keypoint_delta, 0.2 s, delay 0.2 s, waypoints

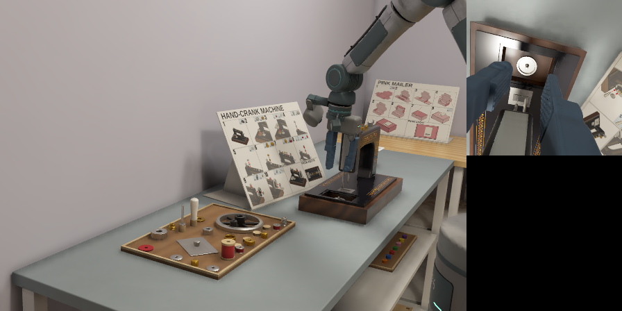R 298 377 1555, -3 100 7, -85 -7 52, 38. Base. Camera 521, 1 23 97, 100 -5 0

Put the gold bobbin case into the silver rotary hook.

R432494433500499513486498478 B501500500
